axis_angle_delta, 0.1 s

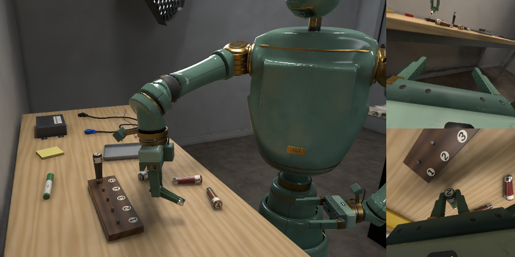R 588 -281 943, -2 4 -100, -94 -34 1, 24. L 298 58 796, 38 -92 -7, -92 -38 -3, 110. Camera 1162 51 1314, -88 -37 -31, -39 92 2

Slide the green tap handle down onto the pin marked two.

right position: 0.7 -1.4 1.1; rotation: -0.96 -0.28 -0.05 10.1; gripper: 1.8
left position: 0.0 0.0 0.0
